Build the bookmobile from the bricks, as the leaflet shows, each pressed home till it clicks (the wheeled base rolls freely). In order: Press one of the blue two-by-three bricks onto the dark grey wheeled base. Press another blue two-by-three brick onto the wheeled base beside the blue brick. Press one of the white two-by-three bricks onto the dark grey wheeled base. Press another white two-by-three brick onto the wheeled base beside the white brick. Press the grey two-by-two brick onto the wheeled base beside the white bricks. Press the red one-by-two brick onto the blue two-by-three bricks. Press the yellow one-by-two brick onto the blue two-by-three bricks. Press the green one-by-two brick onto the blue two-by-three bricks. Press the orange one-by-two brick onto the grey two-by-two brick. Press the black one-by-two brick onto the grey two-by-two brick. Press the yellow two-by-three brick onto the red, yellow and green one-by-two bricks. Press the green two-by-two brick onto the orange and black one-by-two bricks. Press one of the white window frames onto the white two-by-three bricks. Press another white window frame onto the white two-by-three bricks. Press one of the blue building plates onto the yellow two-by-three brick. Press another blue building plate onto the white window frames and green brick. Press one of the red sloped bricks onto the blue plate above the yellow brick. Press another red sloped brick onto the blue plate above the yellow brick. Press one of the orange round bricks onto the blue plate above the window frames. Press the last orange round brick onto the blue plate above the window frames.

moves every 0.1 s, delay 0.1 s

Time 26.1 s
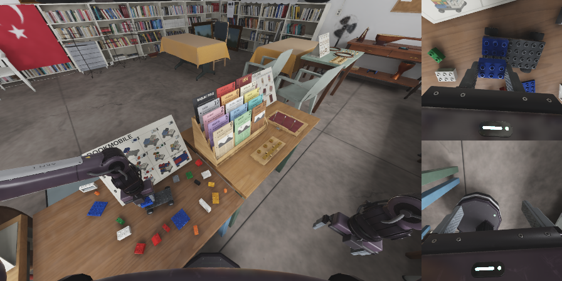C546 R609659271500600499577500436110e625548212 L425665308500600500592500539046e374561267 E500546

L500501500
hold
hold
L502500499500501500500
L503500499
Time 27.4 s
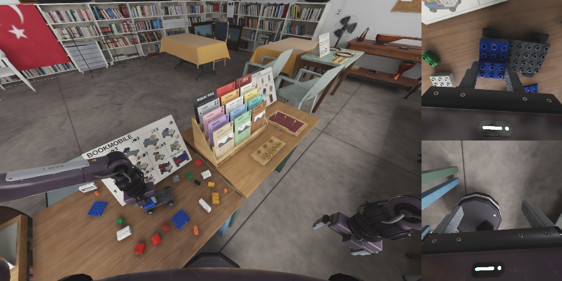C546 R609659271500600499577500436110e625548212 L425670308500600500593500538046e375563269 E500546

L499502499
L499502499
L499503499
L500503499
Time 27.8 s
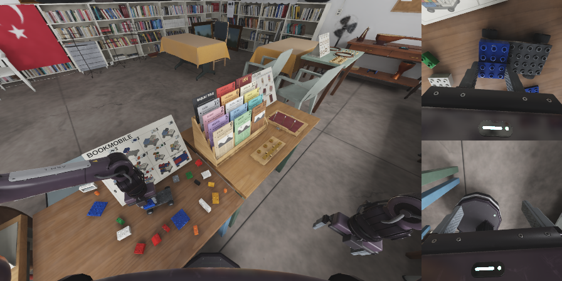C546 R609659271500600499577500436110e625548212 L425671309500600500593500538046e376564269 E500546

L499503499
L499503499
hold
hold
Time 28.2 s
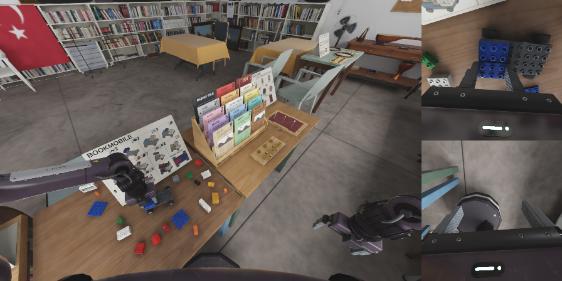C546 R609659271500600500577500436110e625548212 L425672309500600500593500538046e375564270 E500546

hold
L498504499
L499505499
L499506499
L498508498
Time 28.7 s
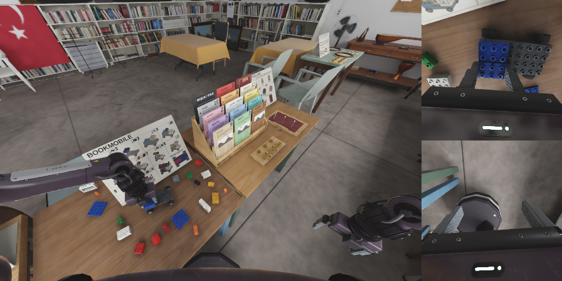C546 R609659271500600500577500436110e625548212 L425672309500600500593500538046e376564270 E500546

L497509498
L498509498
hold
hold
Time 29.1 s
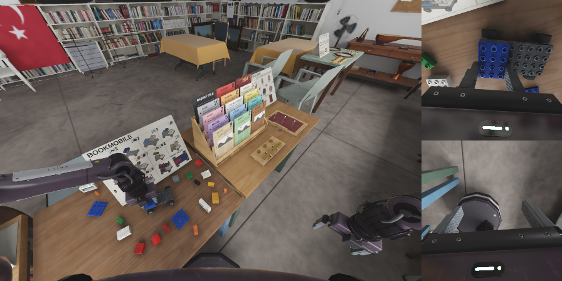C546 R609659272500600500577500436110e624548213 L425672309500600500593500538046e376564271 E500546

L497508498
hold
hold
hold
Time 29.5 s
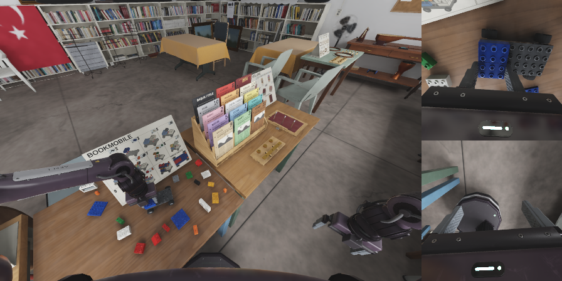C546 R609659272500600500577500436110e624548213 L425672310500600500593500538046e376564271 E500546

L497504498
L497500498499500500510
hold
hold
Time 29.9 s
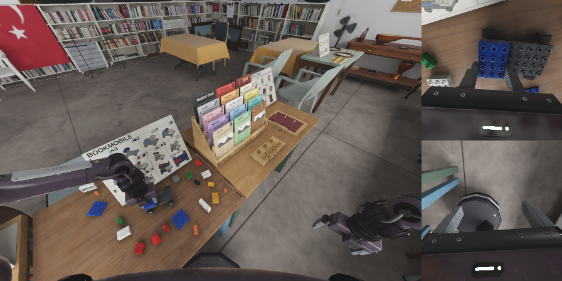C546 R609659271500600499577500436110e625548212 L425672309500600500593500538046e376564270 E500546

hold
L500497499
L500487499
L502478501500498500500
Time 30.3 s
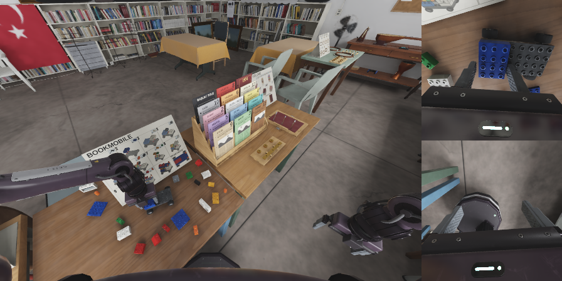C546 R609659271500600499577500436110e625548212 L425672308500600499593500538056e376564270 E500546

L512478508500490500500
L525484516500480500490e514498523
L537491524500473500500e523501534
L543498528500470500500e533507540
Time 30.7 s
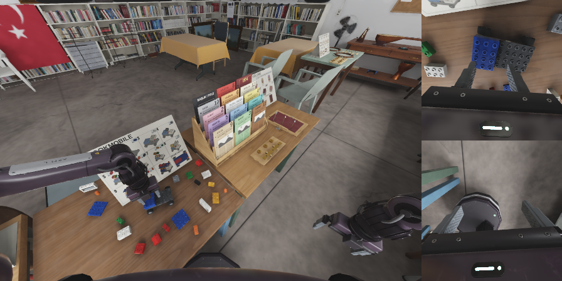C546 R609659271500600499577500436110e625548212 L431664313500600500585500552056e378562274 E500546

L546502529500468500500e537508539
L545503529501468500500e540511535
L544503529501468500500
L544504528501468500500
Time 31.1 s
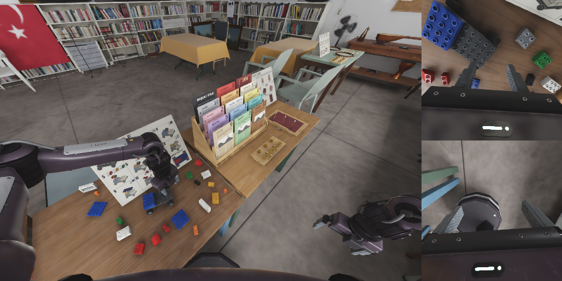C546 R609659271500600499577500436110e624548211 L451664325500600500552500585053e393565289 E500546

L544504528500468500500
L544505529500468500500
L544505529501468500500
L543505528501469500500
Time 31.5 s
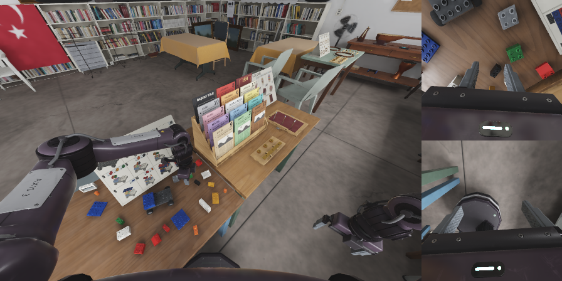C546 R609659271500600499577500436110e624548211 L471666338500600499505501600046e414572300 E500546

L536506524501473500500
L528507519501478500500
L518507512501485500500
L509505506501491500500
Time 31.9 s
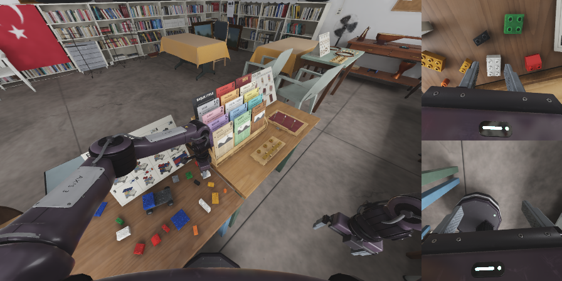C546 R608659271500600499577500436110e624548211 L487669349500600499464501593046e436576303 E500546

L502503502
hold
hold
hold
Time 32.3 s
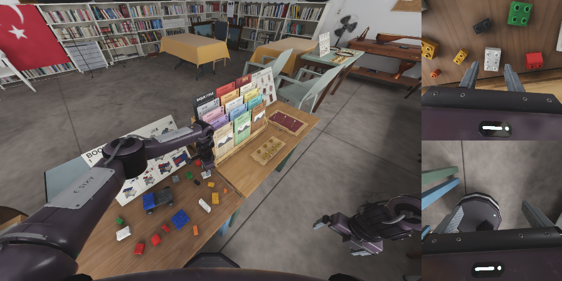C546 R608659271500600499577500436110e624548211 L490671351500600500456500590046e441577303 E500546

L498507499
L498515499
L498517499
L498516499
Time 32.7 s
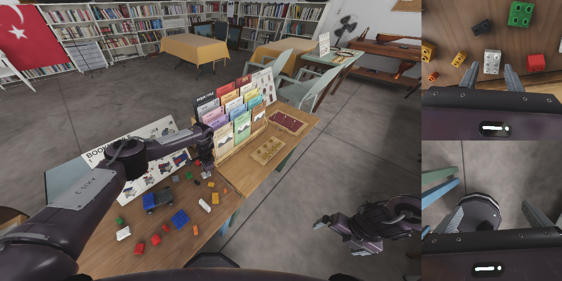C546 R609659271500600499577500436110e624548211 L490674351500600500456500590046e442579302 E500546

L499512499
L499507499500501500460
L499503498500501500460
L499500498501500500460
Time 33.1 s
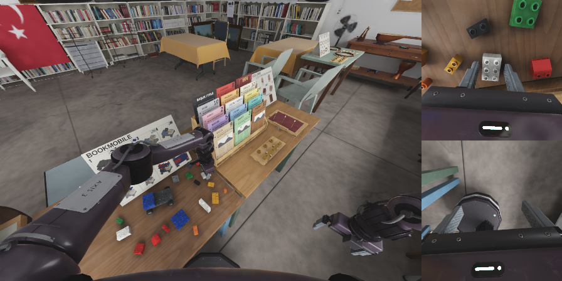C546 R608659271500600499577500436110e624548211 L490680351499600500457500590046e444581301 E500546

L499499499501499500460
L499499499
hold
L499497499
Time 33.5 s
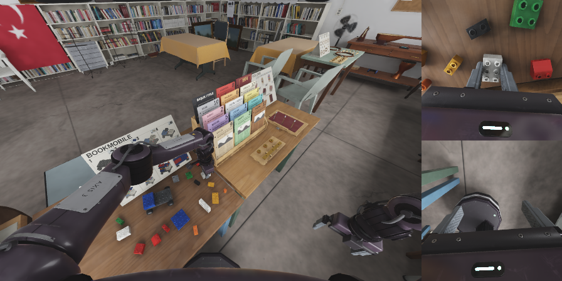C546 R609659271500600499577500436110e624548211 L490680351499600500456499590030e444581301 E500546

L499487499
L497476497
L485473491499501500500e474486504
L473476484e459486501
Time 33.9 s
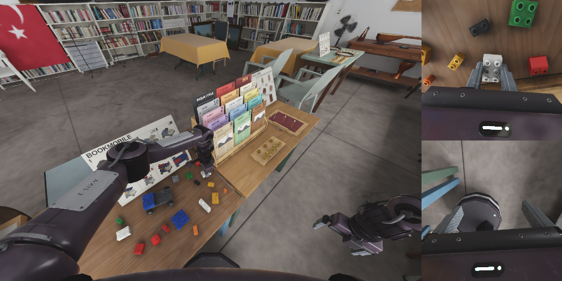C546 R608659271500600499577500436110e624548211 L489675351499600501456499590030e441579302 E500546

L461482477500501499500
L453487473500502500500e444489490
L450490471499502500500e448485487
L449492470499502500500e450488482
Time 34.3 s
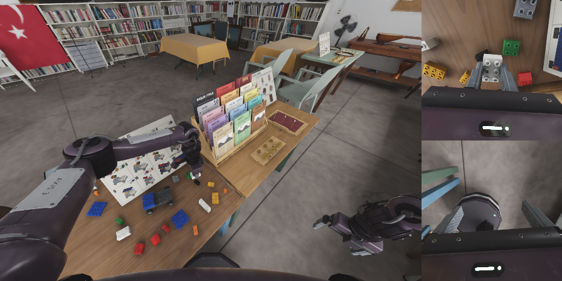C546 R609659271500600499577500436110e624548211 L474667342500600501459499591030e418574301 E500546

L450493470e451492476
L451495471499501500500e455492473
L457497475499502500500
L465500480
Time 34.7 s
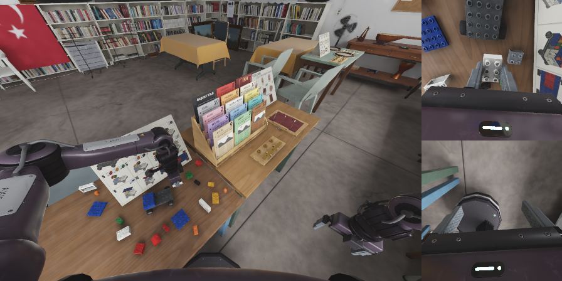C546 R609659271500600499577500436110e624548211 L452663330500600500460500592030e395569290 E500546

L477503486
L487504492
L495504497
L498503499
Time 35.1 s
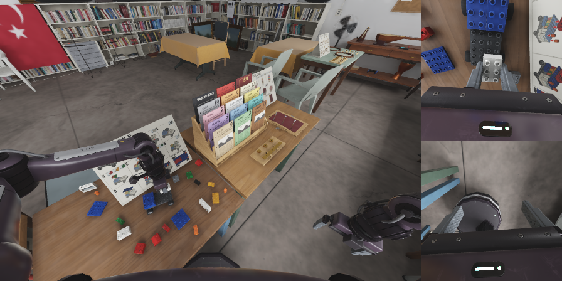C546 R609659271500600499577500436110e625548212 L441664324500600500462500592030e387568283 E500546

L499502499
hold
hold
hold
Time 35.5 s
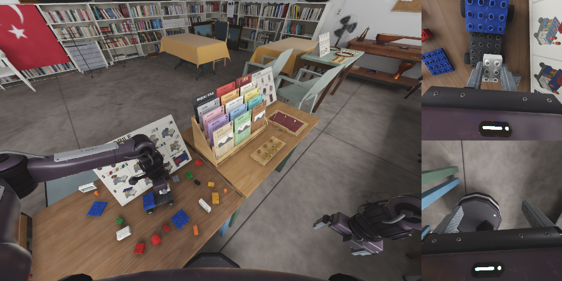C546 R609659271500600499577500436110e625548211 L441665324500600500462500592030e387568283 E500546

L499506499
L498512499500501500500
L498512499
L499508499
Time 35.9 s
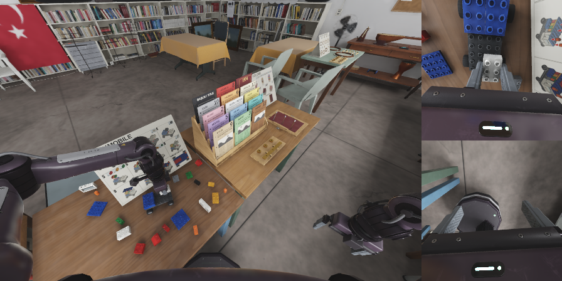C546 R609659271500600499577500436110e625548211 L440669324499600499463500593030e387569283 E500546

L499505499
L499504499
L500503499
L500503499
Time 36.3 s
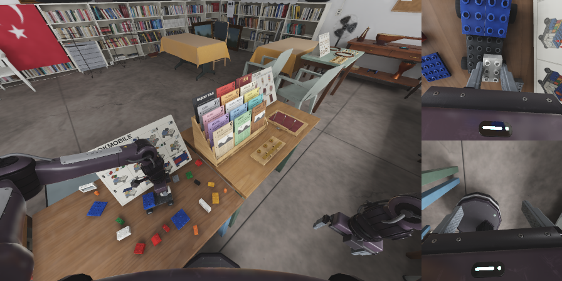C546 R609659271500600499577500436110e625548212 L440671324500600499463500593030e388571283 E500546

L499503499
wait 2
L498504499
L498505499
L498506499
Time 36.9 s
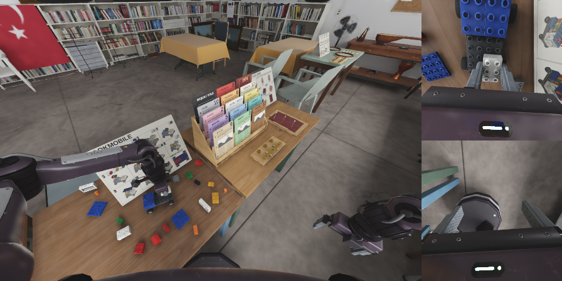C546 R609659271500600500577500436110e624548212 L441671324500600500463500593030e388571284 E500546

L498507499
L498509498
L498510498
hold
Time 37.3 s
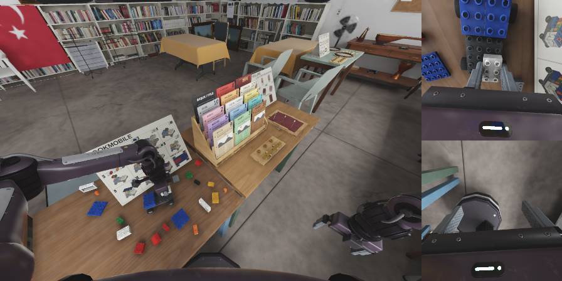C546 R609659271500600500577500436110e624548212 L441672324500600500463500593030e388571284 E500546

L497508498
hold
hold
hold
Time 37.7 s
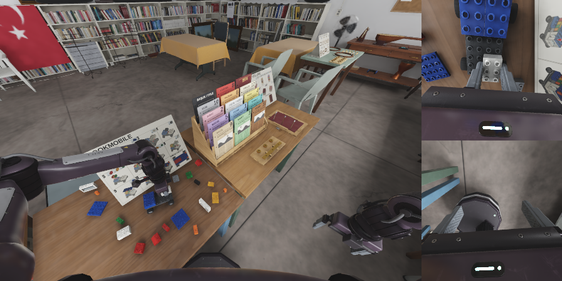C546 R609659272500600500577500436110e624548213 L441672325500600500463500593030e388572284 E500546

hold
L497504498
L497500498500500500510
hold
L499499499
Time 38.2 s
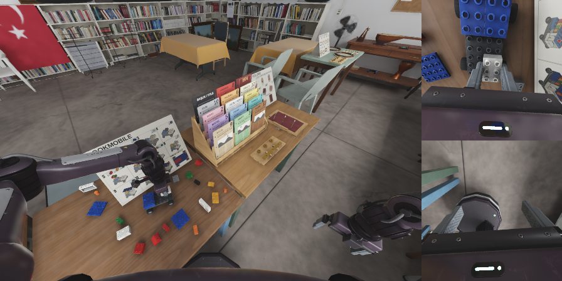C546 R609659271500600499577500436110e624548212 L440672324500600500463500593030e388571283 E500546

hold
L500497499
L500488499
L498479498500502500500
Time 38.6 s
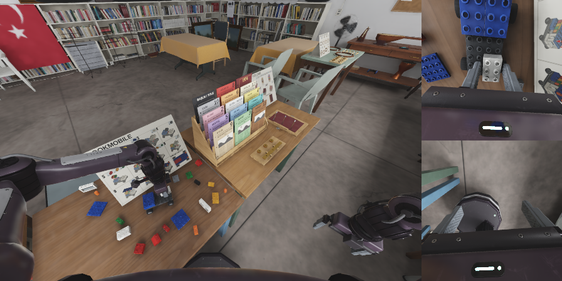C546 R609659271500600499577500436110e625548211 L440672323500600500463500593040e388571283 E500546

L491478489500511500500
L483483480500520500522
L476491471500527500500e479488476
L471498465500532500500e477490469
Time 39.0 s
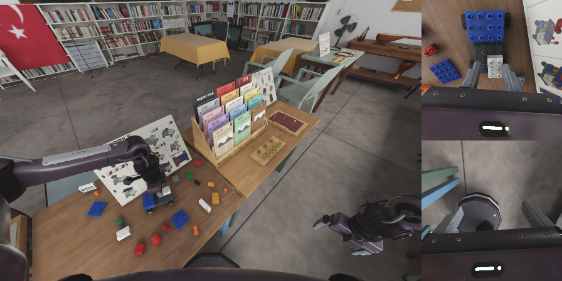C546 R609659271500600499577500436110e624548211 L437663319499600500478500598040e382567278 E500546

L469502463500533500500e477492464
L469503464500533500500
L469504464499534500500
L469506463499534500500
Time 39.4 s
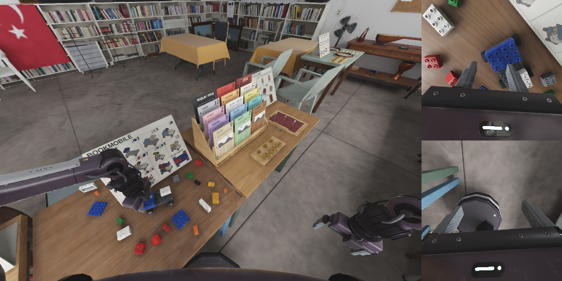C546 R609659271500600500577500436110e625548212 L424663304499600501527500596062e372563263 E500546

L470507463500533499500
L470508464500532499500
L474509469500528500500
L480509476500523500500
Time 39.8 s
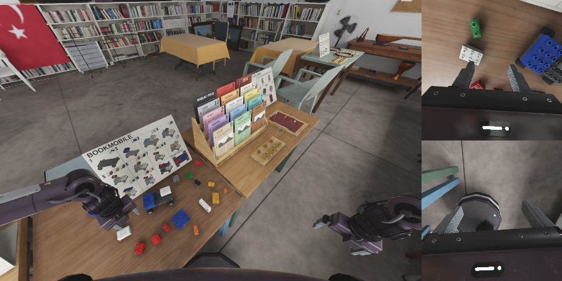C546 R609659271500600499577500436110e625548212 L410667288500600500571500571062e366560242 E500546

L488509485500516500500
L493508493500510500500
L497504497
L499501498500501500500
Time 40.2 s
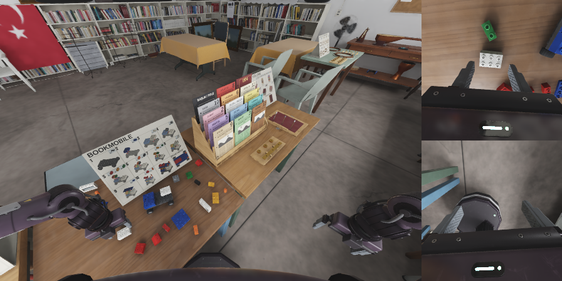C546 R609659271500600499577500436110e625548213 L404671282500600500587500550062e365558235 E500546

hold
hold
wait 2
L501500500
hold
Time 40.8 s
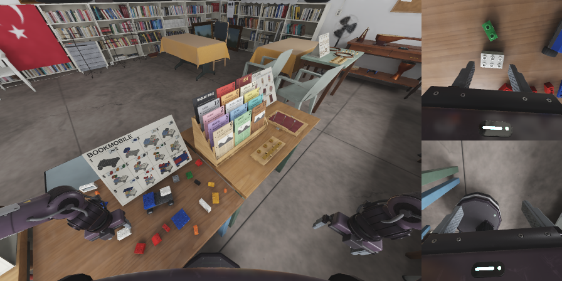C546 R609659271500600499577500436110e625548212 L404671281500600500587500549062e365558235 E500546

L501500499
hold
hold
hold
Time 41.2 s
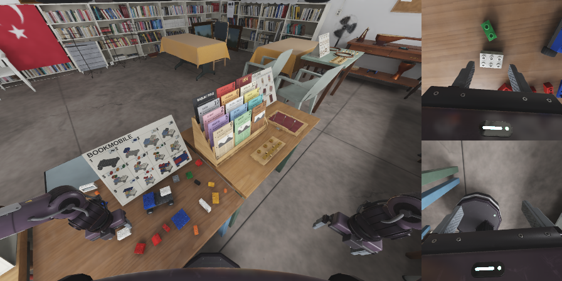C546 R609659271500600499577500436110e625548212 L404671281500600500587500549062e365559235 E500546

L499507500
L498514500
L498517500
L499517500
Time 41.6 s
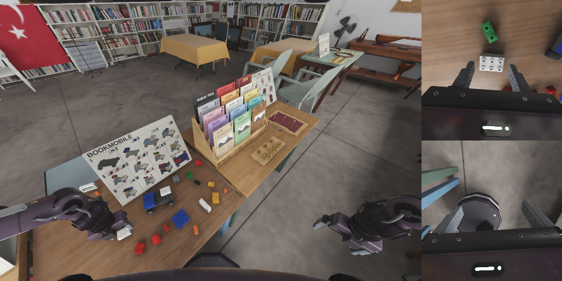C546 R609659271500600499577500436110e625548212 L404675282500600500587500549062e365559237 E500546

L500513499
L500507499501500500460
L501503499501500500460
L500501499500500500460
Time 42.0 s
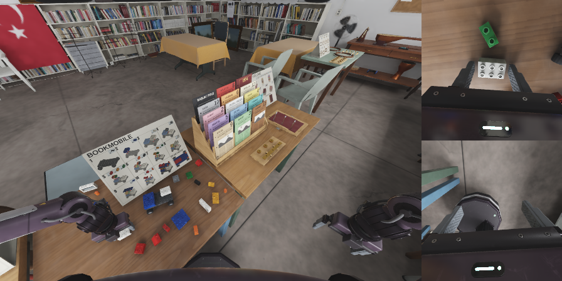C546 R609659271500600499577500436110e625548212 L404680281500600500587500549062e365561240 E500546

L499500500500500500460
L499499500500500500460
L500499499500500500490
L500497499500500500490
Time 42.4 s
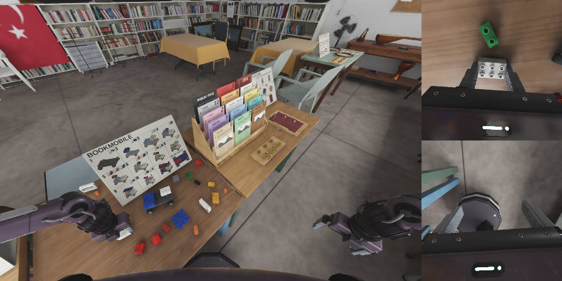C546 R609659271500600499577500436110e625548212 L404680282500600500587500549046e365561240 E500546

L500488499500500500490
L501477501
L509471506500501500500
L518470515500503500500
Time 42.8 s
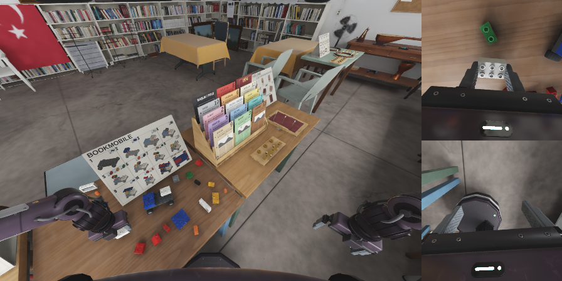C546 R609659271500600499577500436110e625548212 L405673282500600500587500549046e365560237 E500546

L529476525500504500500
L537483533500504500500e509506549
L541489537500503501500
L542491537500503501500
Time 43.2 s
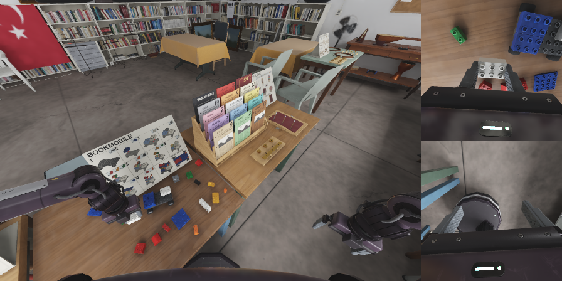C546 R609659271500600499577500436110e625548212 L418664295500600501590500544046e367561249 E500546

L542494536500504500500
L541497535500504499500
L536500530500503500500
L528503524500502500500
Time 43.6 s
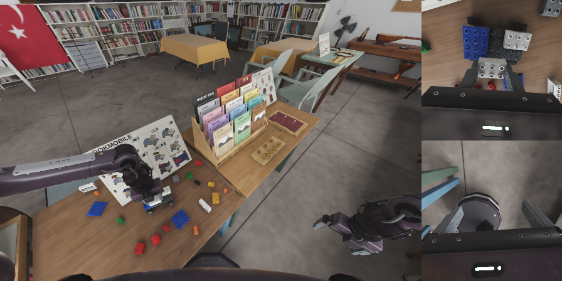C546 R609659271500600499577500436110e625548212 L437662310500600500592500539046e378563273 E500546

L517506515
L508507507501501499500
L502506502
L500504499
